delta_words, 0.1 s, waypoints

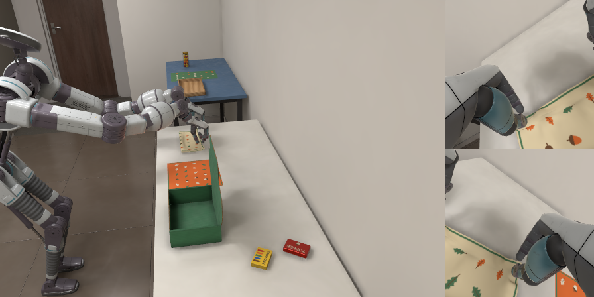R -164 986 1972, -3 100 -1, 99 3 15, 1, tips 22 43 153, 24 75 154, 9 55 93. L -193 989 2179, -4 100 -2, -99 -4 -15, 0, tips 21 -46 153, 24 -71 155, 9 -54 93. Base. Camera 1041, -1 47 88, 100 3 0

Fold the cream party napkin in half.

R left 11 up 15 near 41 tipaway 1 tipright 2 open 14t500489500i499510500m500500500 L left 12 up 15 near 39 tipaway 1 tipright 2 open 14t500512500i498488499m500500500 B500500500
